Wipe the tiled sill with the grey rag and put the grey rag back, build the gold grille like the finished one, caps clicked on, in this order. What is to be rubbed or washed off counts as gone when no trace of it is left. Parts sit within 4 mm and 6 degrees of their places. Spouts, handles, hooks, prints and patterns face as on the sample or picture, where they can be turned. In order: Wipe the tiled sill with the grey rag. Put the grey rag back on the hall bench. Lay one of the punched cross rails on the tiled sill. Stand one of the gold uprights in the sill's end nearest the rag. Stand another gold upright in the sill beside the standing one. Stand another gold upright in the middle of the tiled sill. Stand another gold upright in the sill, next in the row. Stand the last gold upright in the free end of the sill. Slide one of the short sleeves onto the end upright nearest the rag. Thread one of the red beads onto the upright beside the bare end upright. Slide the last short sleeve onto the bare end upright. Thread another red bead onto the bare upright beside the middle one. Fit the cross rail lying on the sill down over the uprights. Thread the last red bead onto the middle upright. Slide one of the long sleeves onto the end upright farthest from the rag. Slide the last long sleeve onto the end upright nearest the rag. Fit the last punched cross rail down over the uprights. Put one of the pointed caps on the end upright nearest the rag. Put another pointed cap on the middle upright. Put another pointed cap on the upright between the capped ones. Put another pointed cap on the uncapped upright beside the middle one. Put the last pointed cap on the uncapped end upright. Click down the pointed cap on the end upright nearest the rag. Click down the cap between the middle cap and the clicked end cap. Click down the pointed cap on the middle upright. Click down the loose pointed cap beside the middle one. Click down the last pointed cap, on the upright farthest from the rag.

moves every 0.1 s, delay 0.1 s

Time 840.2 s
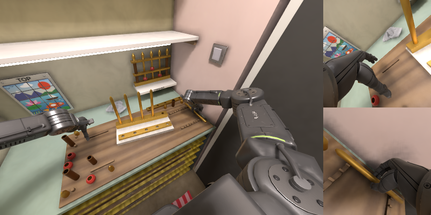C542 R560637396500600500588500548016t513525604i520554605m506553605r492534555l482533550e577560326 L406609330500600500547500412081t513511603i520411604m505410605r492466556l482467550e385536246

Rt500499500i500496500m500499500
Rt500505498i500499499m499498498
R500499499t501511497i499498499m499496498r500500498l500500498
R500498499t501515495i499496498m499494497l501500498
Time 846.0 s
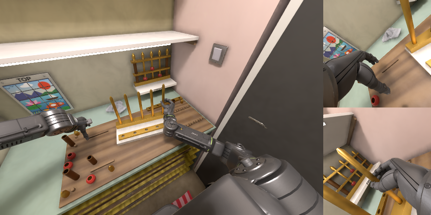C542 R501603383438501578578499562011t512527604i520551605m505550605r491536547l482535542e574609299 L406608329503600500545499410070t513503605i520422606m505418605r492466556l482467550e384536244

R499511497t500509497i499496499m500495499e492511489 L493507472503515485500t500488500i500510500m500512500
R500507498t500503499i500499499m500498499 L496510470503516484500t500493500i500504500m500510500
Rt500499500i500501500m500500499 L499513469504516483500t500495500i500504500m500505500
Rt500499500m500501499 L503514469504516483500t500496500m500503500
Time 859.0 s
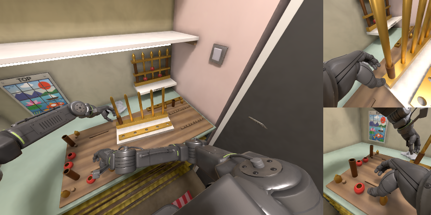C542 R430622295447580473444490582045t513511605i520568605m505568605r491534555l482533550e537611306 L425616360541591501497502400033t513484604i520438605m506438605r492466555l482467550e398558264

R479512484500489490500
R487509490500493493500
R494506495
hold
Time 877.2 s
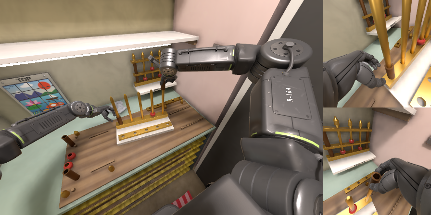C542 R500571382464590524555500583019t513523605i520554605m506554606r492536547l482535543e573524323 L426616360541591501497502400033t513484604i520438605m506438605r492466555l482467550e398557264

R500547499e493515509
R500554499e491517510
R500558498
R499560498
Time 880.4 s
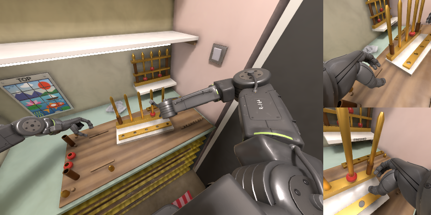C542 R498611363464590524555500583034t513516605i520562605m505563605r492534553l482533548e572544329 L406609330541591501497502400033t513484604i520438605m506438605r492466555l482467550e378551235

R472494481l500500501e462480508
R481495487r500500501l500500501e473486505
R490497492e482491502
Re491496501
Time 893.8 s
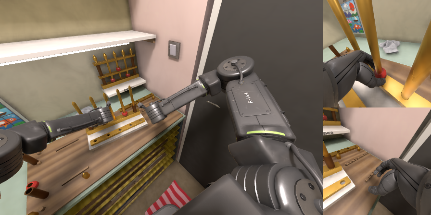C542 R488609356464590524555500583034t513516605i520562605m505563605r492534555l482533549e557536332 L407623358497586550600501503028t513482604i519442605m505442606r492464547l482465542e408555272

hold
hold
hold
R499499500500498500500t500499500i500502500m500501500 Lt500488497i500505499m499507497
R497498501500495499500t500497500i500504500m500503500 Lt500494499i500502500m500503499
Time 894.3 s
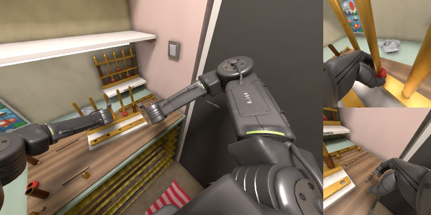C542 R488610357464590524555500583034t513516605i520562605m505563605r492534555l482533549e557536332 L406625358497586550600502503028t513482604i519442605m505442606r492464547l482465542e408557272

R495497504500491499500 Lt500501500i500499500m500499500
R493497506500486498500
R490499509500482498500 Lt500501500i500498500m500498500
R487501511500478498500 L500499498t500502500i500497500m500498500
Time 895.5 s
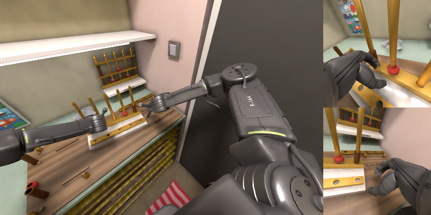C542 R477612366463593501499499600041t513513605i520566605m505566605r492534555l482533549e562541331 L407622346501587549600503493042t513488604i520434605m505434606r492466553l482467548e398551264

R481514514500476497500 L495501476495526502500l500500501e474498470
R481515514500476498500e484513505 L494501478495526502500r500500502l500500501e476499469
R482518511500476498500e481514505 L494502479495526502500l501501502
R484520508501477499500 L493503481495526502500
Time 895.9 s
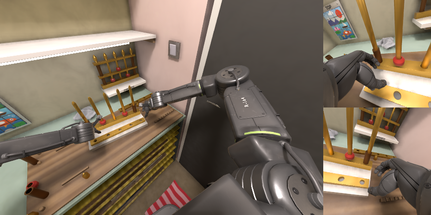C542 R472616370467594492476499597041t513513605i520566605m505566605r492534555l482533549e558544333 L406622340510590543595504469042t513488604i520434605m505433606r492466554l482467549e389548254

R489520504501480499500e486514503 L493504482494526502500
R493519500501484499500e490515502 L493504484494525502500e485503475
R497514499501488499500 L494505486495525502500e488504479
R499510498500492500500 L495506488495525502500e490504481
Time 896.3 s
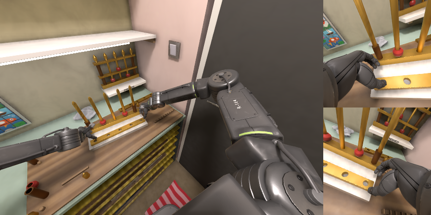C542 R468623372472595485453500588041t513513605i520566605m505566605r492534555l482533549e554548334 L404623334519592533582503443042t513488604i520434605m505433606r492466556l482468550e384547246

L495506491496522502500e493503486
R500503498500498500500 L497506493497519501500e496503492
L499504496498514501500e498501496
L499503497498510501500
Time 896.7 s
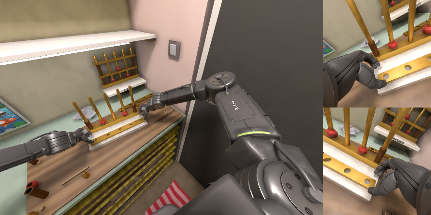C542 R467626372474595483445500584041t513513605i520566605m505566605r492534555l482533549e553549334 L402625330524594522565501424042t513488604i520434605m505433606r492466556l482468550e381548240

L500502498
hold
hold
hold
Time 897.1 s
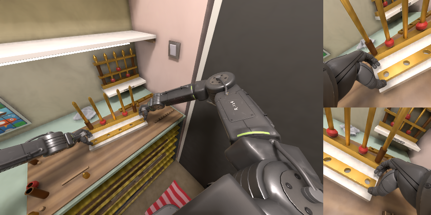C542 R467627372474595483445500583041t513513605i520566605m505566605r492534555l482533549e553550334 L402627329526595517556500417042t513488604i520434605m505433606r492466556l482468550e381548240

hold
L500499499
hold
R500503498 L502502500
R499507497 L503506501
R498513497 L503512501
R498516497 L501516500
R499516498 L500516499
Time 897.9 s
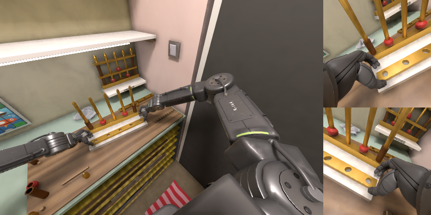C542 R467628372474595483445500583041t513513605i520566605m505566605r492534555l482533549e552551334 L403628329526595517556500417042t513488604i520434605m505433606r492466556l482468550e381549241

R500513498 L500513498
R500508498 L501508498
hold
hold
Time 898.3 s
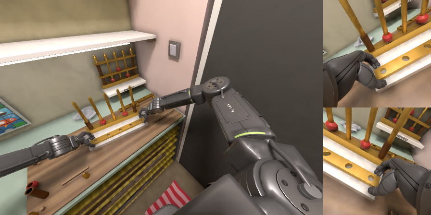C542 R466633371474595483445500583041t513513605i520566605m505566605r492534555l482533549e551554334 L403633329526595517556500417042t513488604i520434605m505434606r492466556l482468550e381553241

Rt500504500i500497500m500498500 Lt500497500i500503500m500503500
Rt500510500i500492500m500492500 Lt500491500i500508500m500509500
Rt500506500i500489500m500489501 Lt500496500i500504500m500505500
Rt500505500i500495500m500493501 Lt500493499i500503499m500503499r500500499l500499499
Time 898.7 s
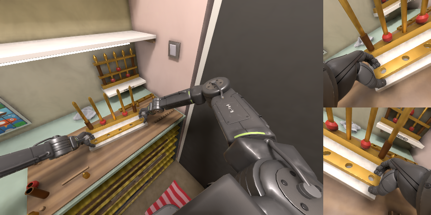C542 R466633372474595483445500583037t513515605i520564605m506565605r492534555l482533549e551555334 L403633329525595517556500417039t513486604i520436605m506434605r492466556l482468550e381553241

Rt500504499i500499500m499500500 Lt501487497i499506499m499506498r500500497l500500498
Rt501514497i499497499m499498499r500500499l501500499 Lt502480494i499510498m499510497
Rt502521494i499492498m499494497r500500497l501500498 Lt501485496i499508498m499508498l501500498
Rt502522493i499489497m500492497 Lt501488498i500508499m500506499r500500498l501500498
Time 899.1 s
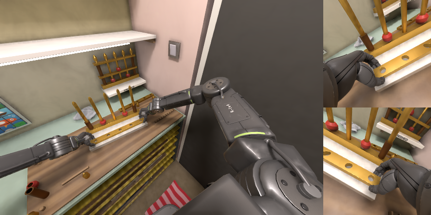C542 R466633372474595483445500583028t513519605i520560606m505560605r492534555l482533549e551555334 L403633329526595517556500417028t513480604i519440605m505440605r492466553l482467549e381553241

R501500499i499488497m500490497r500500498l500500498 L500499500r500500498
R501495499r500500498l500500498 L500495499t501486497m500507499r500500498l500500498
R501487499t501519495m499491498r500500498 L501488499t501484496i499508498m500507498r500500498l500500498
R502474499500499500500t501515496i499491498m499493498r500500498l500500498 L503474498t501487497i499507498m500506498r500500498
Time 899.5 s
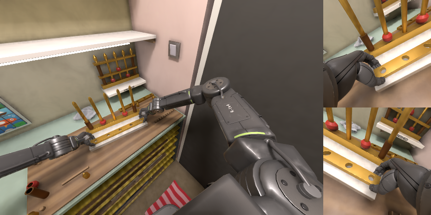C542 R466633372474595483445500583027t513520604i520560606m506560605r492534552l482533547e551555334 L403633329526595517556500417028t513480604i520440605m505440605r492466552l483467547e381553241

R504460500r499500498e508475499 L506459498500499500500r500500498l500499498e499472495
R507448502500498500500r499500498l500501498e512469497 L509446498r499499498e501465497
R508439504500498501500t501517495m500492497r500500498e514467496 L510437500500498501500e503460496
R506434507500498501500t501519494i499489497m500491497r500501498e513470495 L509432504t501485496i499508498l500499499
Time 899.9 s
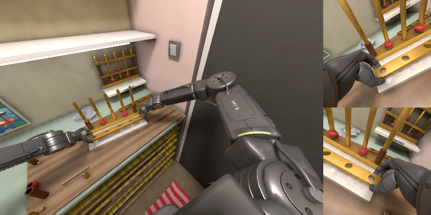C542 R467625372474595483444500583027t513520604i520560606m505560605r492534550l482533545e554548334 L404625329526595517556500417028t513480604i520440605m506440605r492466549l482467544e381546239

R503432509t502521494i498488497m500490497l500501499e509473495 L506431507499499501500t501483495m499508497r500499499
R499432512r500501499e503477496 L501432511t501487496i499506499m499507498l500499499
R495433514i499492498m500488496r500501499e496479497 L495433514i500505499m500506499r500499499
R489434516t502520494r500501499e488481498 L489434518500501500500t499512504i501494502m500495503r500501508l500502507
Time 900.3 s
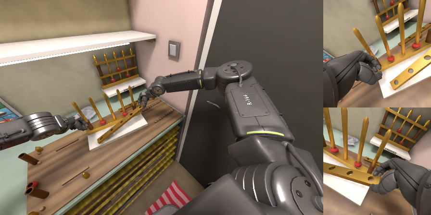C542 R468602375474595482443499582024t513522604i520556605m505561605r492535548l482535543e558538332 L406601331524595517558500418002t514463600i519449603m505448602r492465548l482465543e382533238

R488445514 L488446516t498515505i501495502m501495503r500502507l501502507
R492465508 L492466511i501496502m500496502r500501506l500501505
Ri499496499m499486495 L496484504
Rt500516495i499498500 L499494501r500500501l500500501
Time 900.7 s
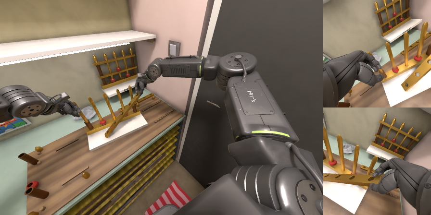C542 R465585380474595482443500582021t513523604i519551604m506562606r492536547l482535543e555533331 L403584336524595517557500418015t513473603i520446605m505445605r492466554l482467549e385526238

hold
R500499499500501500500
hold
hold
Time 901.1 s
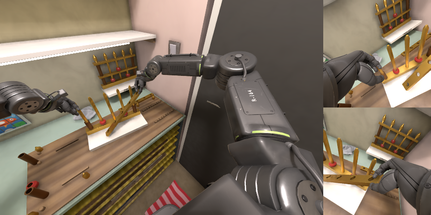C542 R465583380474595482443500582019t514524604i518548603m505562606r492536547l482535543e555532331 L402582337524595517557500418018t513476604i520446605m505445605r492466555l482467550e385525238

hold
R504504499499500503500 Lt500502500i500498500m500498500
R508510499499500505500 Lt500508500i500492500m500492500
R512516500498501508500 Lt500512500i500489500m500489500
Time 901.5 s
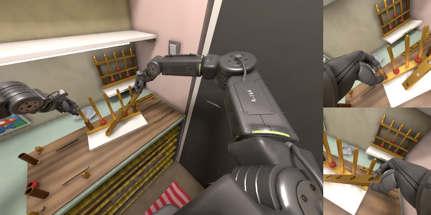C542 R465584381473594482443500582019t514524604i518548603m505562606r492536547l482535543e555533331 L402582337524595517557500418020t512477604i520444605m505444605r492466555l482467550e385525238

R514520499497501509500
R514523499496501511500t499518495i500498499m500483494 Lt500505500
R512527497496500512500
R511530497496500513500
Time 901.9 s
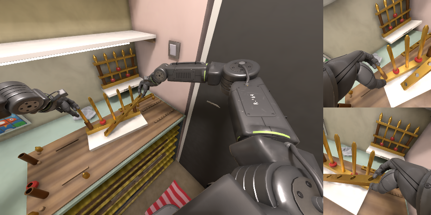C542 R468589381465591479444497583019t514524604i518548603m505562606r492536547l482535543e561538331 L402582337524595517557500418040t512487604i520435605m505434605r492466555l482467550e385525238

R510533496496501514500t498512497i501502501m499485495
R509536494496501514500
R507538493495501515500t498509498i501504501m500487496
R505539491495501515500t498507498m500489497
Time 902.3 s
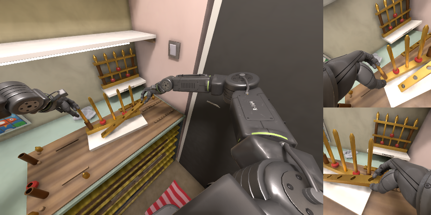C542 R471599380452584475445493583020t513523605i519548603m505562606r492536547l482535543e566548331 L402582337524595517557500418041t512487604i520434605m505434605r492466555l482467550e385525238

R503540491495501515500 L500500498
R501540490495501515500t499509498m500490497 L501503495
R499540489495501514500t500511497m500491497 L501507490
R497538489496501514500 L502516482
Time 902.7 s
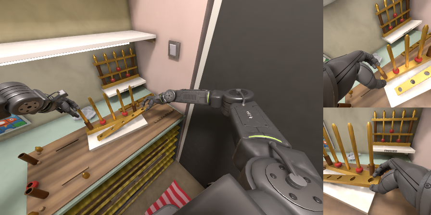C542 R471613377437572470447488584023t511521605i520551604m505560606r492536547l482535543e570562329 L402583337524595517557500418041t512487604i520434605m505434605r492466555l482467550e384525238

R495537488496501513500 L502527475500501500500
R494534489497501512500t500510498 L500541477
R494532489497502511500 L498553484500502499500
R494528490497502510500 L497561492e492538505
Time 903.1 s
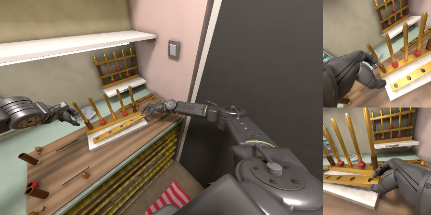C542 R469624374428561468449485585022t512521605i520551604m505561606r492536547l482535543e569579325 L402592331524595517556500417041t512487604i520434605m505434605r492466555l482467550e382529234

R495524492497501508500 L495563497500502499500e494540508
R496518494498501506500t501511497 L496560499e497537510
R496512494499500504500t500509498m500492497 L497555499e500532512
R498507496t500503499m500497499 L499548498501501500500
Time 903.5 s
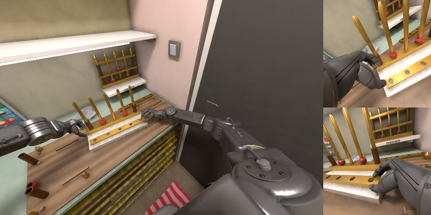C542 R467631371423554467452484586022t512521605i520551604m505561606r492536547l482535543e567591319 L401609330526595517555500416041t512487604i520434605m505434605r492466555l482467550e380540235

Rt500499500m500501500 L500540498
R500501498500500501500t499498500i500502500m500501500e496507497 L500527498
Rt499498500i500503500m500501500e495512493
Rt499497500i500504500m500502500e493518489 L501505499500500500500
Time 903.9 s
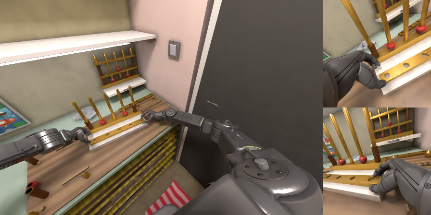C542 R467633371422553467452483586026t512519605i520552604m505563606r492536547l482535543e566594318 L401624330526595517554500416041t512487604i520434605m505434605r492466555l482467550e380548238

R500499499t500493500i500507501m500505500r500499501l500500501e491522486
Rt500492500i500510501m500506500r500498503l501498502e490523485
R501495499i500509501m500502500r500499505l500498505e492518488 L500502499
R501491499t500497500i500506501l500499503e496509493 L500505499
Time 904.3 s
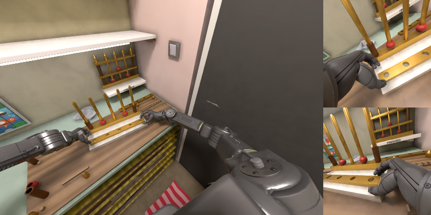C542 R467633371422552467452483586039t513513605i520561605m506568606r492534549l482534544e564600314 L401625330526595517554500416041t512487604i520434605m505434605r492466555l482467550e380549238

R500488500501500496500r500500502l500500502e502497502 L500506499
R499488499502500492500t500501500r500500502l500500501e505486510
R499489499504500486500i500501500l500500501
R499491499506500482500r500500502l500500501
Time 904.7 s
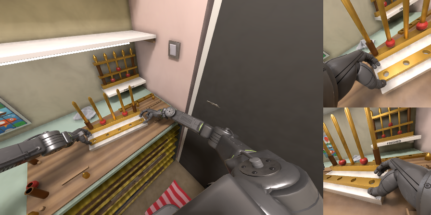C542 R467630371424557467451484586042t512512605i520565605m505567606r492534553l482533547e564600314 L401626330526595517554500416041t512487604i520434605m505434605r492466555l482467550e380550238

R499492499507500479500r500500502l501500501
R498493500507500478500l501500501
R498493500507500477500l500500501
R498493500507501477500r500500501l500500501
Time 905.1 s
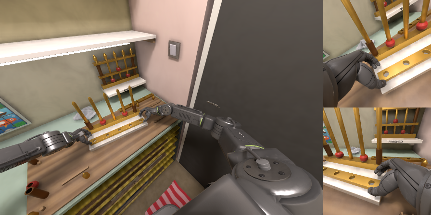C542 R466629371439574472448490585042t512512605i520566605m505567606r492534555l482533549e566591320 L401626330526595517554500416041t512487604i520434605m505434605r492466555l482467550e380550239

R498493500508501477500l500500501
R498494500508501478500
R498494500507500480500
R498495500505500483500
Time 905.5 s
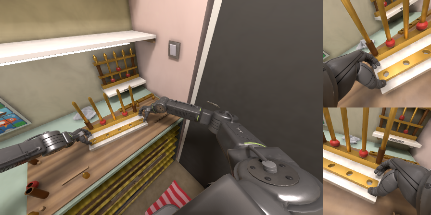C542 R466627371459589479447496584042t512512605i520566605m505567606r492534556l482533550e563586324 L401626330526595517554500416041t512487604i520434605m505434605r492466555l482467550e380550239

R499495500504500487500
R499497499503500491500
hold
R500499499501500497500
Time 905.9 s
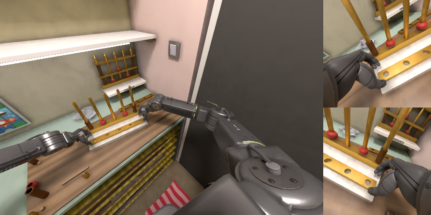C542 R466627371472595483446499584042t512512605i520566605m505567606r492534556l482533550e560583326 L401626330526595517554500416041t512487604i520434605m505434605r492466555l482467550e380550238

hold
hold
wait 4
L502499500
hold
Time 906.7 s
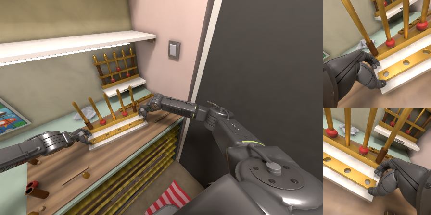C542 R466626372474595483446500584042t512512605i520566605m505567606r492534556l482533550e559583326 L401626330526595517554500416041t512487604i520434605m505434605r492466555l482467550e380550238

hold
hold
hold
R500503497 L501503500500501500500
R500507496 L502508500
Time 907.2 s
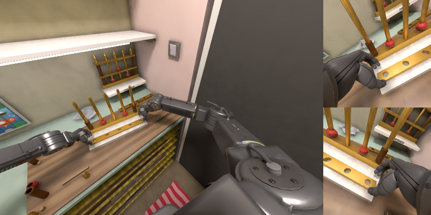C542 R466627372474595483446500584042t512512605i520566605m505567606r492534556l482533550e559583326 L401626330526595517554500416041t512487604i520434605m505434605r492466555l482467550e380550239

R499513496500501500500 L501514500
R500517497 L500517500500501500500
R500516498 L500517499
R500513498 L500513499
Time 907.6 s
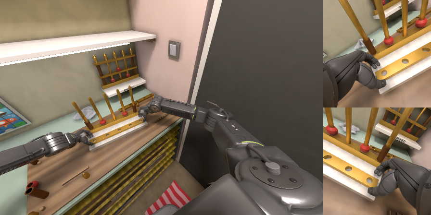C542 R466630371474595483447500585042t512512605i520566605m505567606r492534556l482533550e558584326 L401630330526595516553500415041t512487604i520434605m505434605r492466555l482467550e380553240

hold
R501504499
Rm500499500
Rt500503500i500497500m500496500 Lt500497500i500503500m500502500
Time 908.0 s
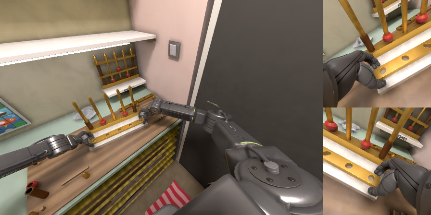C542 R466633371474595484447500585042t512512605i520566605m506567606r492534556l482533550e558586325 L401633330526595516553500415041t512487604i520434605m505434605r492466555l482467550e381555240

Rt500509500i500492500m500491500 Lt500491500i500509500m500508500
Rt500504500i500496500m499495500 Lt500497500i500504500m500504500
Rt501507499i500497499m499496499r500500499 L501501499t501493499i499503499m500503500r500500499l500500499
Rt501514497i499493499m499493498r500500497l500500498 Lt501487497i499505498m500504499r500500498l501500498
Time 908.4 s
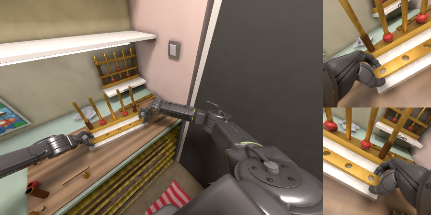C542 R466633371474595484447500585031t512518605i520561606m506562605r492534556l482533550e558586325 L401633330526595516553500415031t512483604i520440606m505438605r492466555l482467550e381555240

Rt502521494i499489498m499490497l501500498 Lt502480495i499509498m499509498r500500497
R501499499 L501500499i499510498l501500498
R501495499t502519494i499488497m500490497r500500498l501501498 L501495498i499512497m499510497r500500498l501500498
R501490499r500500498 L501491498t502482495r500500498l500500498
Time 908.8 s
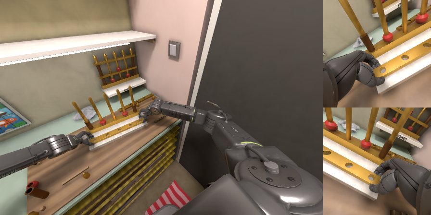C542 R466633371474595484447500585027t513521604i520560605m505560604r492534553l483533548e558586325 L401633330526595516553500415027t513479604i520440605m505439604r492467552l483467548e381555240

R500490499t501513497i499492498m500493499r500500498l500500498 L500490499t501485496i499510498m500508498r500500498l500500498
Rr500500498l500500498 L500492499t501487497i499508499m500506499r500500498l500500498
Rr500500498 Lr500500498
R501497499r500500498l500500498 Lt501486497r500499498l500499498
